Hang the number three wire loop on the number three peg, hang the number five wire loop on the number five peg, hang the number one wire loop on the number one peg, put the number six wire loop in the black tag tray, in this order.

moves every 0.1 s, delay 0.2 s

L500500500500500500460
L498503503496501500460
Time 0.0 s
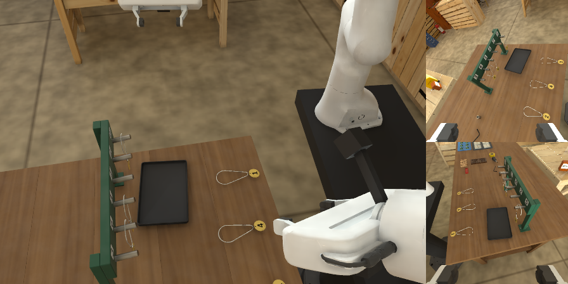C549 R468627453499560420400502503080e586569484 L528608312436558550576540551080e674589322

L495507508491503499460
L490512515483507498500
L486517520476511498460
L483520525472515499465
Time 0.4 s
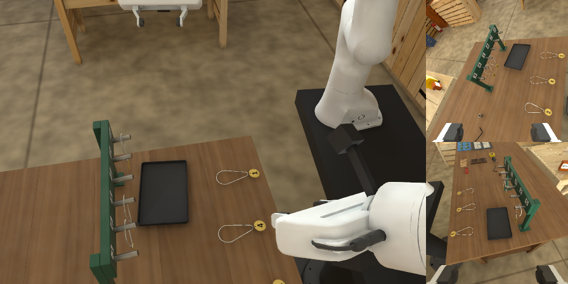C549 R468627453499560420400502503080e586569484 L525612316440568543580547537037e672587323

L483521527470518499500
L483521526470522500500
L484520525472524500500
L485519523475526500500
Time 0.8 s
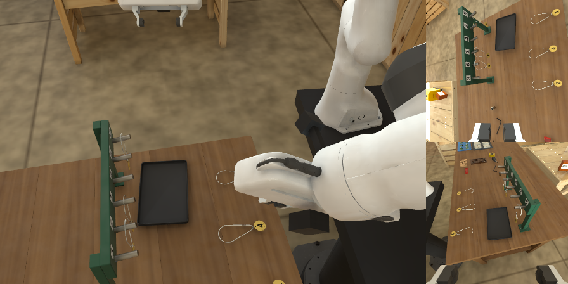C549 R468627453499560420400502503080e586569484 L519620326450582527585553495013e663581324

L486517522476527501500
L487516521477529501500
L488515520479530501500
L488514519480530501500
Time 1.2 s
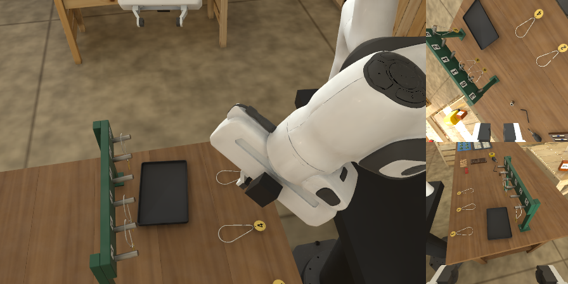C549 R468627453499560420400502503080e586569484 L512628337459590512567539437013e652575322

L488514518481530501500
L488514519481531501500
L488513517482532501500
L489513517483532500500
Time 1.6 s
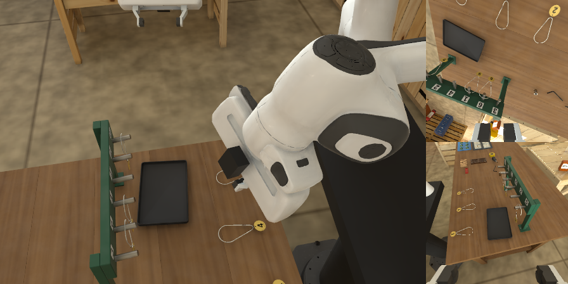C549 R468627453499560420400502503080e586569484 L506634345461592503527515405013e642571320

L489513517483532500500
L489513517484532500500
L489512517484533500500
L489512517484533500500
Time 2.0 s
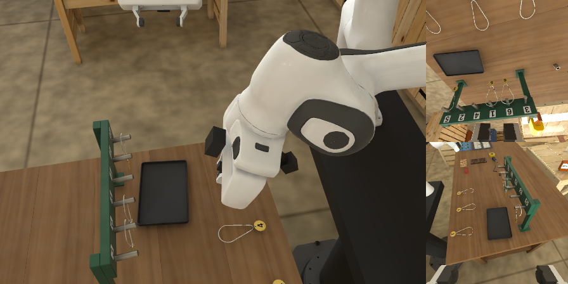C549 R468627453499560420400502503080e586569484 L502639352462593499484492402013e632568317

L489513517484533500500
L489513516485533501500
L489512516485533501500
L489512517485532501500
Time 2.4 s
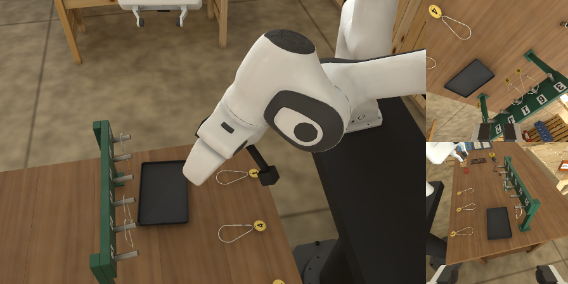C549 R468627453499560420400502503080e586569484 L497645359461592496438470427013e621567315

L488513517485532501500
L487513518484533502500
L487514519484533502500
L487514520484533503500
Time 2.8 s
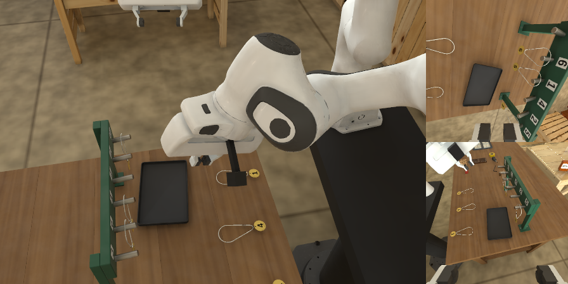C549 R468627453499560420400502503080e586569484 L491651368456590494412455483013e611568314

L487515519484532503500
L486515520484532504500
L484516521484532506500
L482518523484531508500
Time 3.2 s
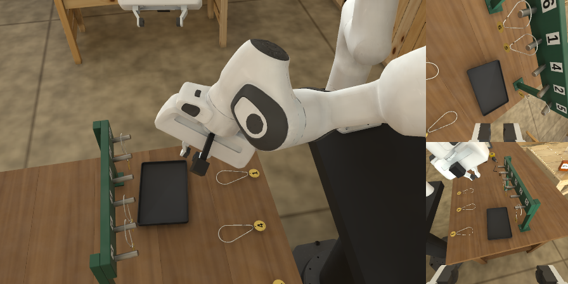C549 R468627453499560420400502503080e586569484 L485657377449586495420454538013e599570313

L481519525484531509500
L479520527483530512500
L477522529484528515500e462521504
L476523530485525517500
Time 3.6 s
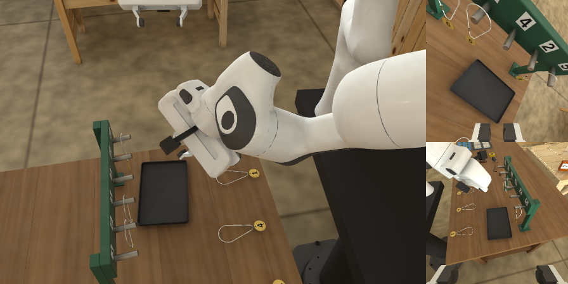C549 R468627453499560420400502503080e586569484 L476666388435576501456461580013e584576314

L475523529487522519500
L480518525490517517500
L485514518493511513500
L491507510497506509500
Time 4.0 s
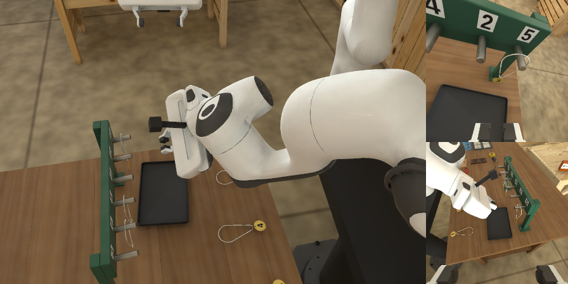C549 R468627453499560420400502503080e586569484 L468674399421561510489470595013e570587319

L496503504
hold
hold
hold
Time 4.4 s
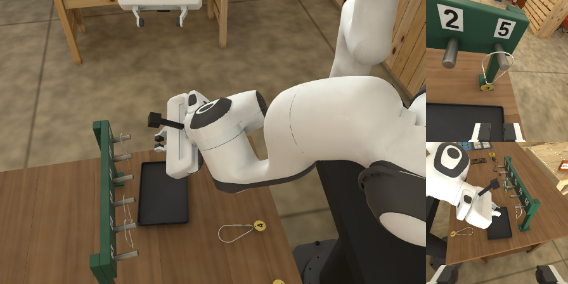C549 R468627453499560420400502503080e586569484 L465676401417555513496472596013e567589321

L495501499
L490504498
L483509496
L478511496
L474512495500499500500
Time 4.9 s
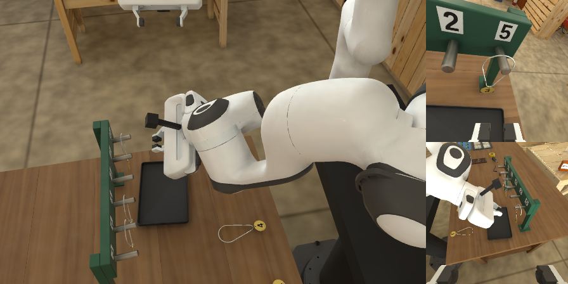C549 R468627453499560420400502503080e586569484 L461678401417555512496472596013e564592321

L474512495
L478511496
L482509497
L486506497
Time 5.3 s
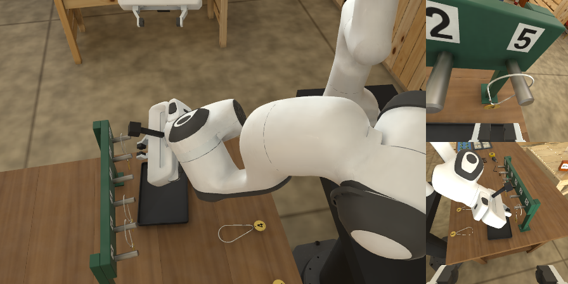C549 R468627453499560420400502503080e586569484 L451683399417555511495472596013e558600321

L489505497
L492504498
L495503499
hold
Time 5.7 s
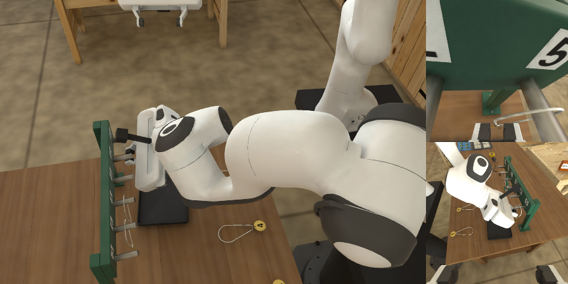C549 R468627453499560420400502503080e586569484 L446685398417555512495472596013e555604321

hold
L500500500500500500487
hold
hold
hold
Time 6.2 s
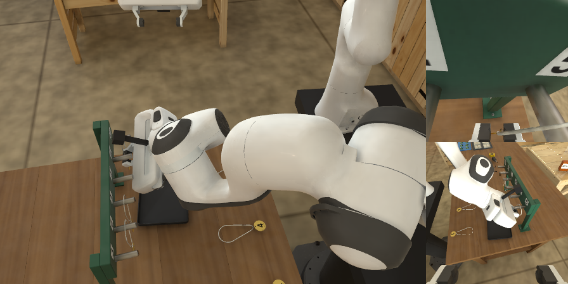C549 R468627453499560420400502503080e586569484 L445686398417555512495472596003e554604321

hold
hold
L503499501
L507497502
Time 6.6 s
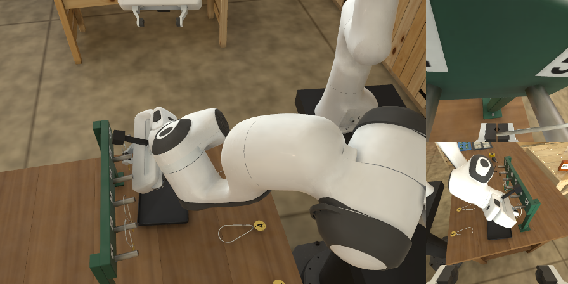C549 R468627453499560420400502503080e586569484 L445686398417555512495472596002e554604321

L514493503
L520490502
L525488497
L526489489499499499500
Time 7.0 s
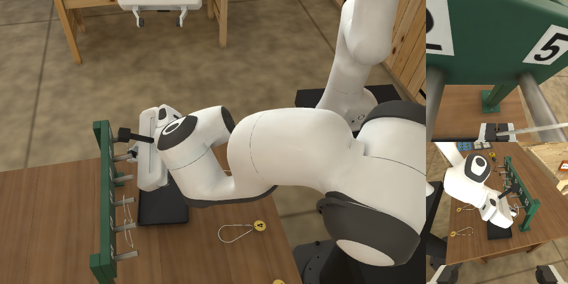C549 R468627453499560420400502503080e585569484 L452683398417554512495472596002e558600321

L524491475
L521494464500498498500
L518497454500497497500
L517498450500497497500
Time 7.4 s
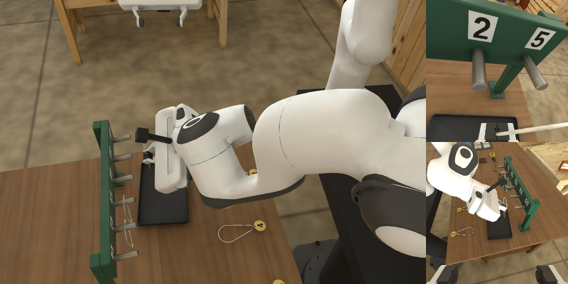C549 R468627453499560420400502503080e585569484 L461679389417555511494472596002e567589317

L516498448500497498500
L515498448501497498500
L514499448501497497500
L514500447501497497500
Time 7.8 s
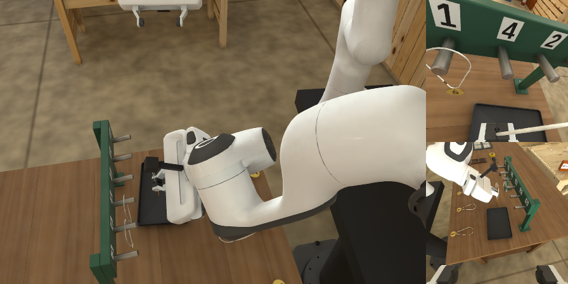C549 R468627453499560420400502503080e586569484 L468678367418557508489471595002e576580311

L513500446500497498500
L513500447500497498500
L512500450500497498500
L510500454500497498500
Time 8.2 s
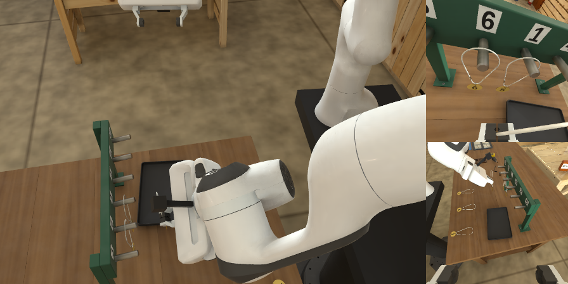C549 R468627453499560420400502503080e586569484 L474678345420559506485470594002e584575306

L507501464499498498500
L505501475
L503501487499499499500
hold
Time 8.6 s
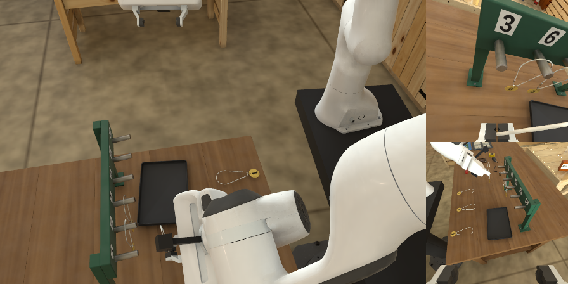C549 R468627453499560420400502503080e586569484 L478678329421561504482471594002e588573303

hold
hold
L494502498
L487505497
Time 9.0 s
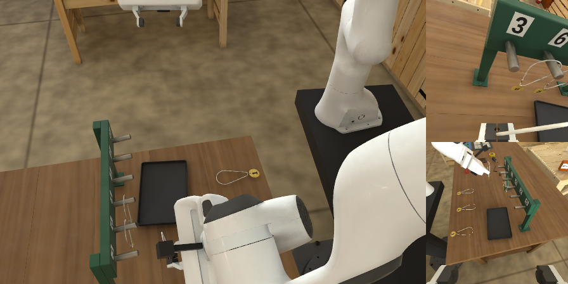C549 R468627453499560420400502503080e586569484 L478678328421561503482471594002e589573303

L479510495
L475511495501500500500
L475511495
L478509495
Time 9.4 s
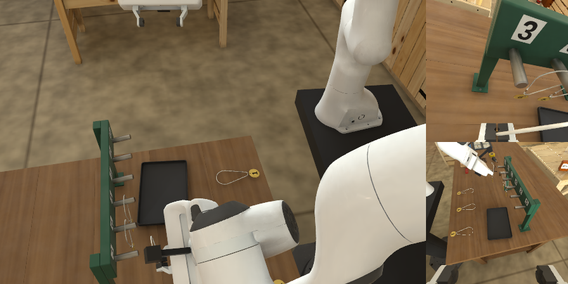C549 R468627453499560420400502503080e586569484 L470681326421562503481471594002e581577300

L483507497e485510492
L488506498
L492504498
L495502499500500500511
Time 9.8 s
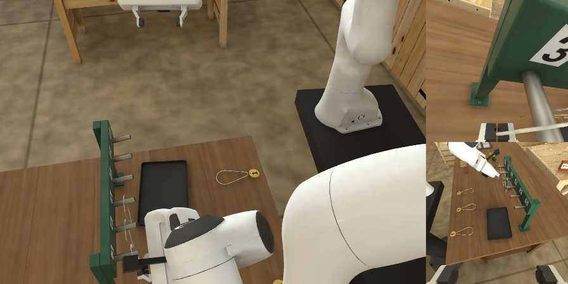C549 R468627453499560420400502503080e586569484 L462685325421562503481471594002e574582298

L497501499
hold
hold
hold
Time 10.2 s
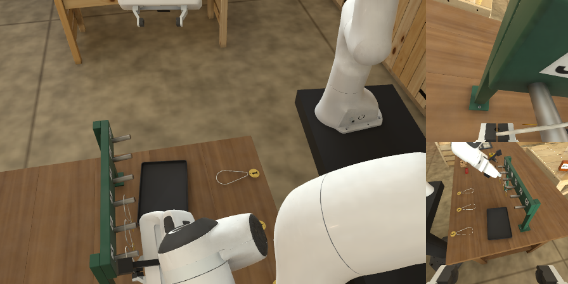C549 R468627453499560420400502503080e586569484 L461686324421562503481471594002e572583297

hold
hold
hold
hold
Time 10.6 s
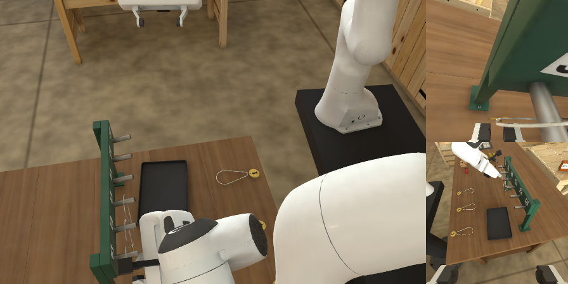C549 R468627453499560420400502503080e586569484 L461686324421562503481471594013e572583297

hold
hold
hold
hold
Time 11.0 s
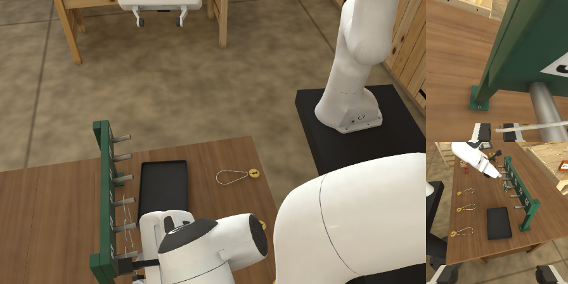C549 R468627453499560420400502503080e586569484 L461686324421562503481471594013e573583297

hold
hold
hold
hold
